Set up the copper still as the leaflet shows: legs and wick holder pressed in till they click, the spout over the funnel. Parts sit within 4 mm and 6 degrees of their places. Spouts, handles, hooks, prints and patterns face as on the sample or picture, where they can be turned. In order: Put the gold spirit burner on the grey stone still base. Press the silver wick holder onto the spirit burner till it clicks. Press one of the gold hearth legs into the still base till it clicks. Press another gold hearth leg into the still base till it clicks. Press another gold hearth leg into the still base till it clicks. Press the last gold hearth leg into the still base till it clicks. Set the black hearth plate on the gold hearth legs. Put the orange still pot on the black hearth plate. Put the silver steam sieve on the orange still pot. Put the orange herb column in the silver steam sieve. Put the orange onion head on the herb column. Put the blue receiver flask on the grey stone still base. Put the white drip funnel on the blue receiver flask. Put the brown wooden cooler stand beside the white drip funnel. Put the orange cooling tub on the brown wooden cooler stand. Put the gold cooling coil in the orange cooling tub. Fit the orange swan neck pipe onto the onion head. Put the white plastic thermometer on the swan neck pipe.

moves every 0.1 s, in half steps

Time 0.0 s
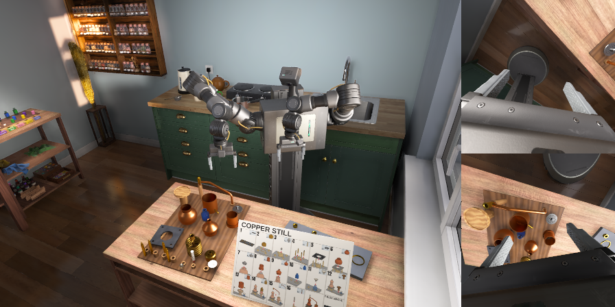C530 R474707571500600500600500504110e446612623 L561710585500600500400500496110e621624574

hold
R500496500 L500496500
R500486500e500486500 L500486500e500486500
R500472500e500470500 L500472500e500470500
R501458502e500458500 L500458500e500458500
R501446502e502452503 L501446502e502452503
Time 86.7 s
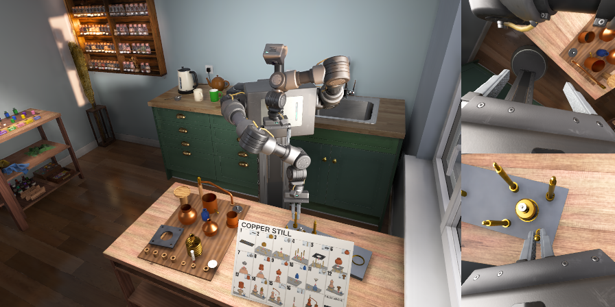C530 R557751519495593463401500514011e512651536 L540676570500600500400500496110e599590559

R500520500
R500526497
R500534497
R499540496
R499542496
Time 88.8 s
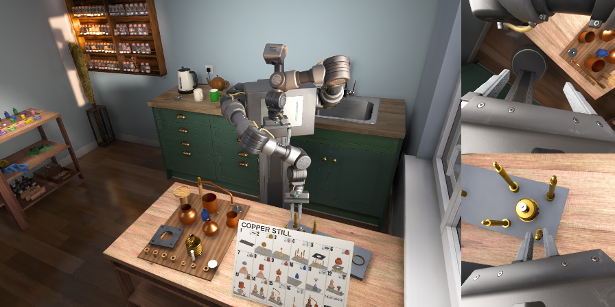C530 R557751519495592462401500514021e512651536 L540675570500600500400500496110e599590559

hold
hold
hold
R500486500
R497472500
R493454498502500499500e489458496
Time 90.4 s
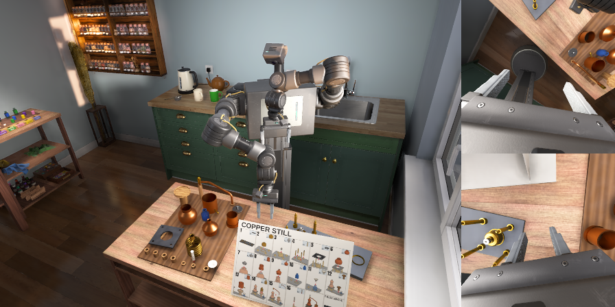C530 R517738509495596473402500519046e471638535 L540676570500600500400500496110e599590559

R390506480509504498500
R388508484507504500500
R389506486507504500500
R390506488509504498500
R390506490509504498500
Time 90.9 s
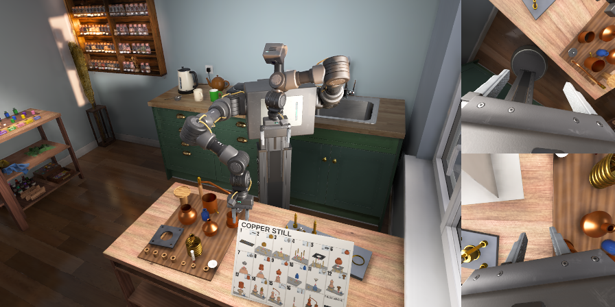C530 R489740505496598480402500522046e447639543 L540676570500600500400500496110e599590559

R389506496509504498500
R389506499509504498500e427512543
R388506502509504498500e433512543
R388508504507502500500
R389506506507502500500
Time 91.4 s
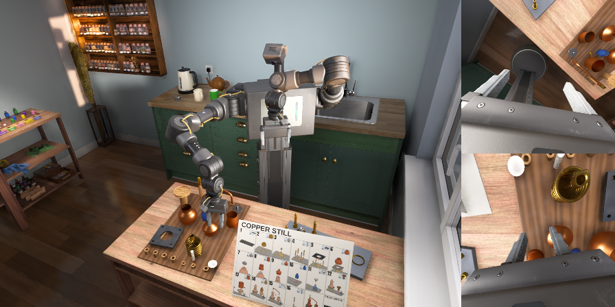C530 R461742505497599488403500525046e429641554 L540676570500600500400500496110e599590559

R390506508508504497500
R390506510508504497500
R390508513509504498500e459516536
R392508514507504500500
R398512514507504500500
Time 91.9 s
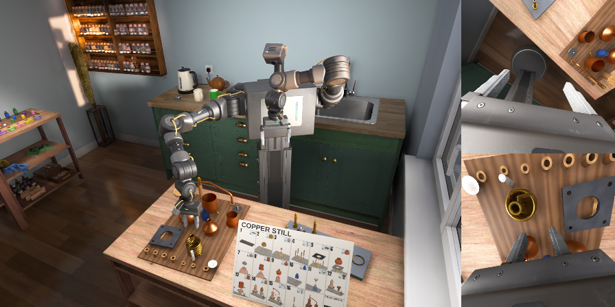C530 R433743508499600495404500528046e419644563 L540675570500600500400500496110e599590559

R405524514507504500500
R412536514507502500500e495532506
R434548509504502499500e499544498
R458548507
R481538502
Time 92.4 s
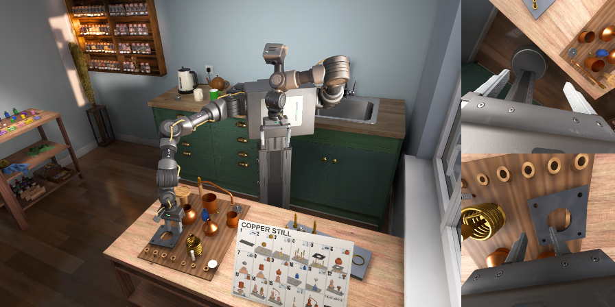C530 R414752511500600500405500530046e417652565 L539675570500600500400500496110e599590559

R493526500
R500512500501500502500
hold
R502500499500500500500
R500500500
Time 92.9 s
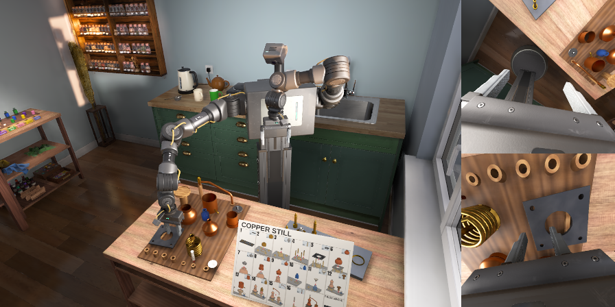C530 R413756511500600500404500530046e419654564 L540676570500600500400500496110e599590559

hold
hold
hold
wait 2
R500510500
R500522500
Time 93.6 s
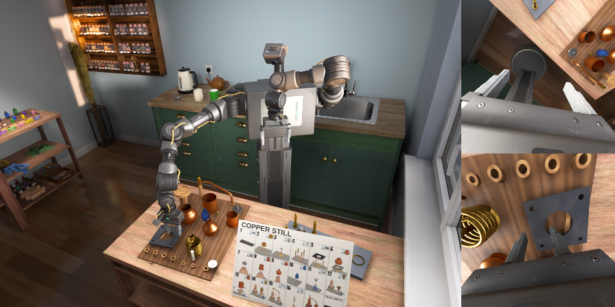C530 R413757511500600500405500530046e419654564 L540675570500600500400500496110e599590559

R501530502
R501528502
R502522499
R500516500
R501508502
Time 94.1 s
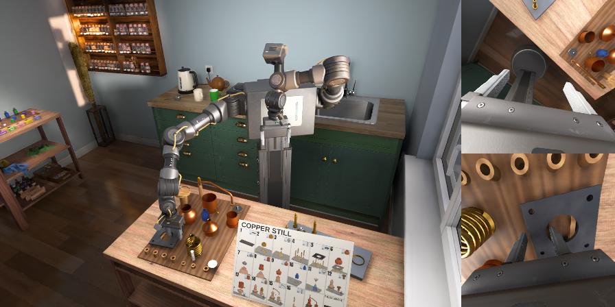C530 R413763511500600500404500530046e421659562 L540675570500600500400500496110e599590559

hold
R500500500
R500500500500500500460
R500500500500500500460
R500500500500500500460
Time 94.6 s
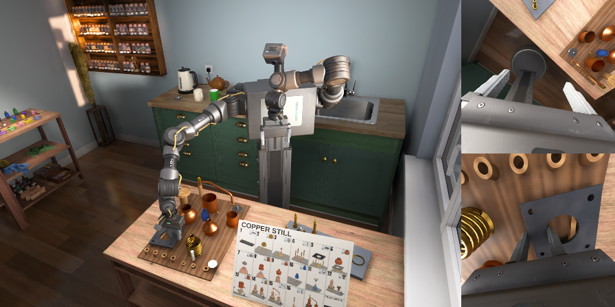C530 R413763511500600500404500530032e421659562 L540675570500600500400500496110e599590559

R500500500500500500468
hold
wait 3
R500486500
R503472500
R507454500
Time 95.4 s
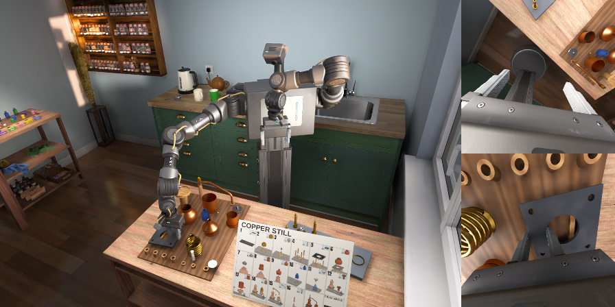C530 R413761511500600500405500530032e420657563 L539676570500600500400500496110e599590559

R514440499500498500500
R524420499500496500500
R533408497501494502500
R543406497501490502500
R549416498501488502500
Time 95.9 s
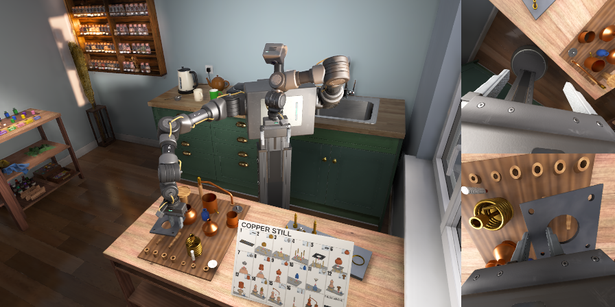C530 R420742511500600500403500526032e416646566 L540675570500600500400500496110e599590559

R566426498500486500500e504454499
R582434496500484500500e515458486
R592440496502482499500e521460482
R592442493502482499500
R583452497501482502500
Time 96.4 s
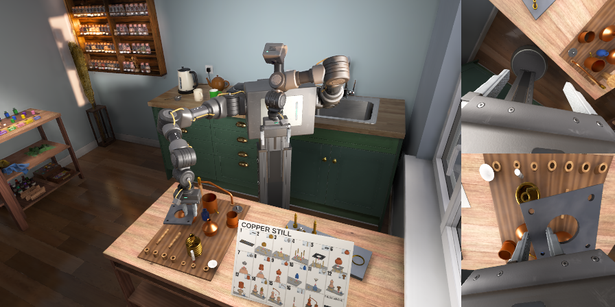C530 R439726510500600500401500512032e420636563 L540676570500600500400500496110e599590559

R571452494500486500500e527468479
R552466499500490500500e525466483
R536476498500492500500e520474487
R516488501e511484494
hold
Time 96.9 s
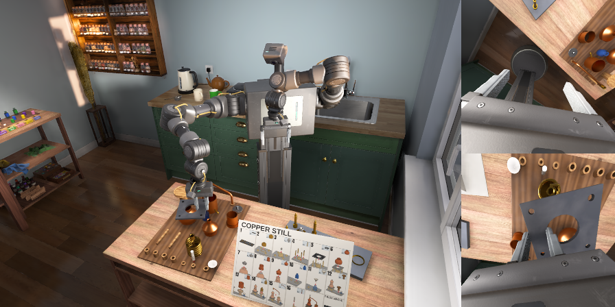C530 R451718508500600500400500503032e425629559 L540675570500600500400500496110e599590559

hold
hold
hold
B500500497
B500500493
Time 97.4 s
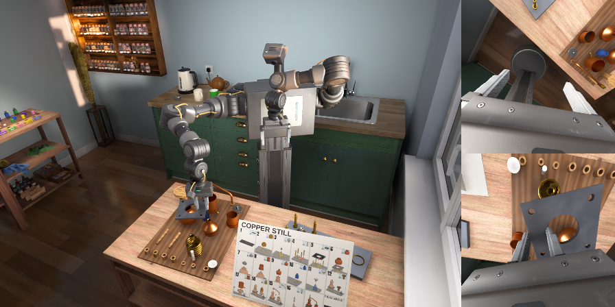C530 R451718509500600500400500503032e425629560 L539675570500600500400500496110e599590559

B500500486
B500500480
B500500474
B500500469
B500500464
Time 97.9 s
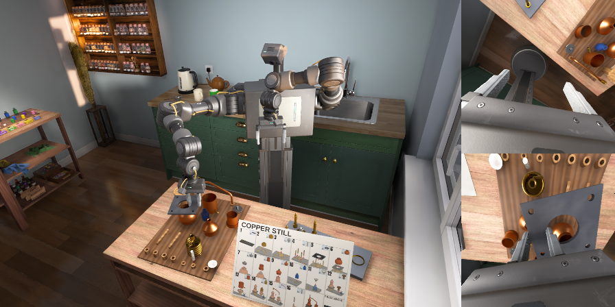C530 R441718517500600500401500511032e418629570 L533676571500600500400500504110e592590556

R500498503 B500500459
B500500454
L498500501 B500500449
R498498501 B500500444
B500500439
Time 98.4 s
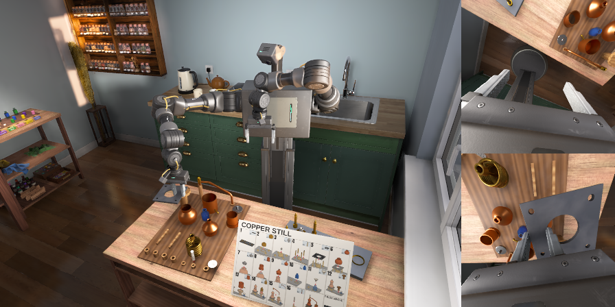C530 R420718538500600500404500528032e407629594 L520676576500600500402500521110e575590550

B500500436
B500500431
B500500427
R500498503 B500500425
B500500423
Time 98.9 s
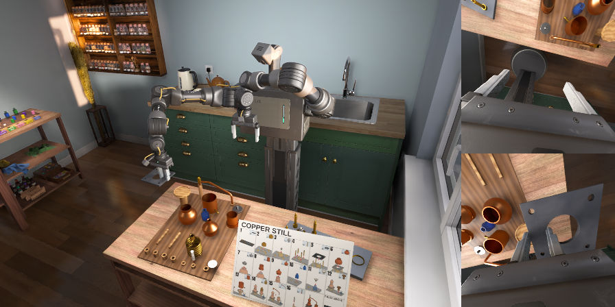C530 R396719575500600500414500551032e398629633 L503676586500600500411500545110e550590547

B500500420
B500500416
B500500415
B500500412
B500500411
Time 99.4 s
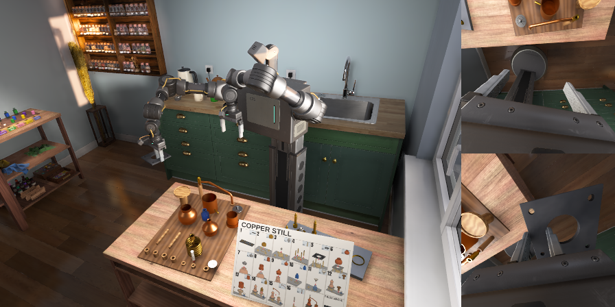C530 R381719626500600500433500574032e400629680 L487676603500600500428500570110e520590553

R501496502501502502500 L501498502 B500500410
B500500411
B500500410
L503500500 B500500411
B500500411
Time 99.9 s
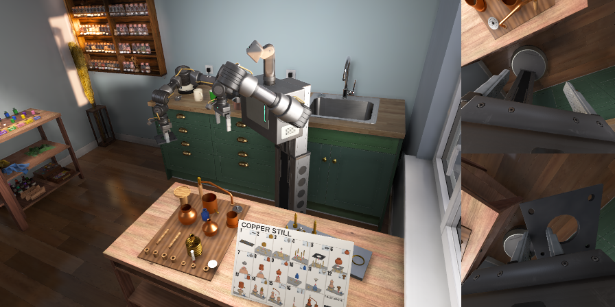C530 R383718682500600500462500592032e419629727 L476675627500600500455500589110e491590568

B500500411
B500500413
B500500416
B500500418
B500500419
